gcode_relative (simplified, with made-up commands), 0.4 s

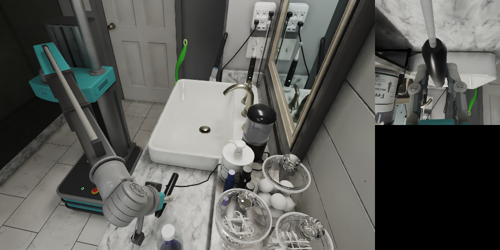R 592 724 124, -59 20 -78, -16 -98 -13, 21. Camera 905 853 672, -75 -15 -64, -19 98 -1

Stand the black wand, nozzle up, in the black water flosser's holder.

G91 G1 X-0.5 Y0.3 Z39.1 A0.0 B0.0 C0.0 S0.1
